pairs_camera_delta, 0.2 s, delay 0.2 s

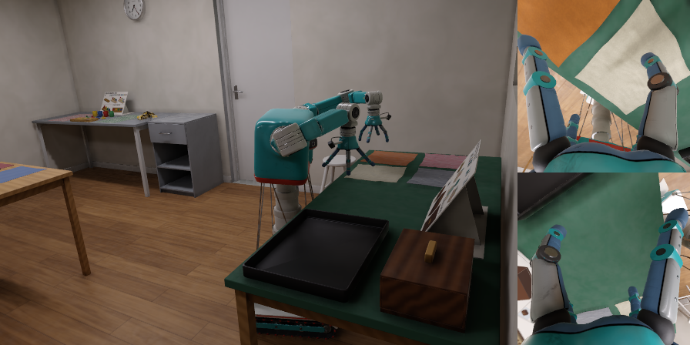R 348 -22 1531, 7 95 29, 19 -30 93, 126, tips 0 -70 123, 93 0 111, 0 70 124, -93 0 111. L 593 -171 2035, 8 95 29, 85 9 -51, 126, tips 0 70 123, 94 0 111, 0 -70 123, -96 0 109. Base. Camera 635, -8 -95 -29

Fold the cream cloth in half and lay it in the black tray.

R: position x=+34 y=-15 z=+58 rotation rx=-0.7 ry=-11.9 rz=-4.0 grip=-32 thumb thumb_x=+0 thumb_y=+15 thumb_z=+0 index index_x=+3 index_y=+0 index_z=-3 middle middle_x=+0 middle_y=-19 middle_z=+0 ring ring_x=-3 ring_y=+0 ring_z=-3 | L: position x=+8 y=+15 z=+5 rotation rx=+0.0 ry=-0.9 rz=-0.2 grip=-34 thumb thumb_x=+0 thumb_y=-15 thumb_z=+0 index index_x=+3 index_y=+0 index_z=-3 middle middle_x=+0 middle_y=+20 middle_z=+0 ring ring_x=+0 ring_y=+0 ring_z=+0 | base forward=+0 left=+0 turn_left=+0.0
